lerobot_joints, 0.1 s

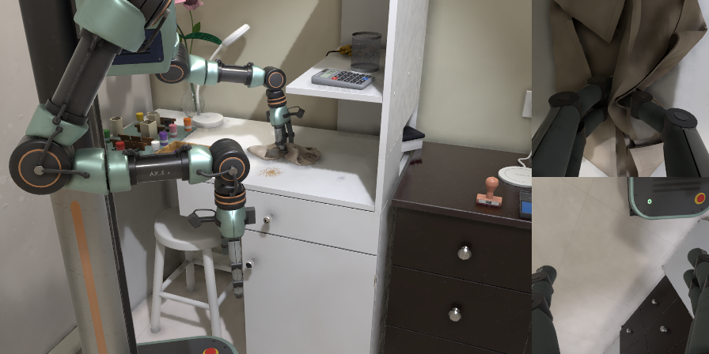R joints -40 9 128 7 -88 -85, 203 -261 816, 0 0 -100, 0 100 0, 126, tips 0 -75 146, 12 74 147, -12 74 147. L joints 1 32 77 39 -71 49, 442 435 770, 16 -10 -98, -53 -85 0, 0, tips 0 7 146, 12 -4 147, -12 -3 147. Torso joints 804. Base. Camera 135 -1198 1462, 13 89 -43, 99 -15 -2
{"right_j1.pos": -39.9, "right_j2.pos": 8.8, "right_j3.pos": 128.3, "right_j4.pos": 6.7, "right_j5.pos": -88.0, "right_j6.pos": -84.6, "right_grip.pos": 100, "right_thumb_x.pos": 0.0, "right_thumb_y.pos": -74.9, "right_thumb_z.pos": 145.6, "right_index_x.pos": 11.5, "right_index_y.pos": 73.6, "right_index_z.pos": 146.7, "right_middle_x.pos": -11.5, "right_middle_y.pos": 73.6, "right_middle_z.pos": 146.7, "left_j1.pos": 0.7, "left_j2.pos": 31.8, "left_j3.pos": 77.0, "left_j4.pos": 39.5, "left_j5.pos": -71.4, "left_j6.pos": 49.2, "left_grip.pos": 0, "left_thumb_x.pos": 0.0, "left_thumb_y.pos": 7.5, "left_thumb_z.pos": 145.7, "left_index_x.pos": 11.5, "left_index_y.pos": -4.2, "left_index_z.pos": 146.9, "left_middle_x.pos": -11.5, "left_middle_y.pos": -2.7, "left_middle_z.pos": 147.1, "t1.pos": 803.9, "forward.pos": 0.0, "left.pos": 0.0, "turn_left.pos": 0.0}

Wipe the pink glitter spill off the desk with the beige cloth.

{"right_j1.pos": -40.0, "right_j2.pos": 8.6, "right_j3.pos": 128.4, "right_j4.pos": 6.6, "right_j5.pos": -88.1, "right_j6.pos": -84.7, "right_grip.pos": 100, "right_thumb_x.pos": 0.0, "right_thumb_y.pos": -74.9, "right_thumb_z.pos": 145.6, "right_index_x.pos": 11.5, "right_index_y.pos": 73.6, "right_index_z.pos": 146.8, "right_middle_x.pos": -11.5, "right_middle_y.pos": 73.6, "right_middle_z.pos": 146.8, "left_j1.pos": 0.5, "left_j2.pos": 34.7, "left_j3.pos": 73.8, "left_j4.pos": 43.3, "left_j5.pos": -69.2, "left_j6.pos": 46.3, "left_grip.pos": 0, "left_thumb_x.pos": 0.0, "left_thumb_y.pos": -24.1, "left_thumb_z.pos": 125.1, "left_index_x.pos": 11.5, "left_index_y.pos": 20.7, "left_index_z.pos": 132.1, "left_middle_x.pos": -11.5, "left_middle_y.pos": 23.2, "left_middle_z.pos": 131.6, "t1.pos": 803.6, "forward.pos": 0.1, "left.pos": 0.0, "turn_left.pos": 0.0}
